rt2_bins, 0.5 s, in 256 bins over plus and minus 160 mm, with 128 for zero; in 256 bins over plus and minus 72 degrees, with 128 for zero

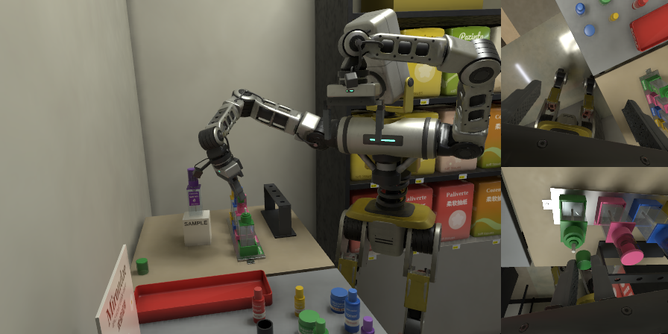R 345 -380 1021, -33 21 -92, -54 -84 0, 18. L 404 -10 1237, 0 0 -100, 0 -100 0, 110. Base. Camera 1290 244 1395, -83 -51 -24, -51 86 -5

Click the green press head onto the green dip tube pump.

0 129 136 124 127 128 129 235 128 128 128 128 128 128 0 128 128 128
